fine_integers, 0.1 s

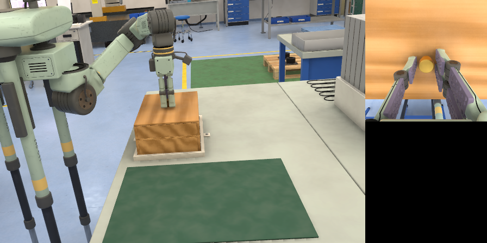R 550 -59 985, 0 0 -100, 1 -100 0, 30. Base. Camera 654 -1160 1357, -5 92 -38, 100 3 -8
54964,-5920,98521,31389,85,-67,3029,0,0,0

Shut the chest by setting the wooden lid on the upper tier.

54965,-5921,100920,31395,86,-55,6031,10,0,-1
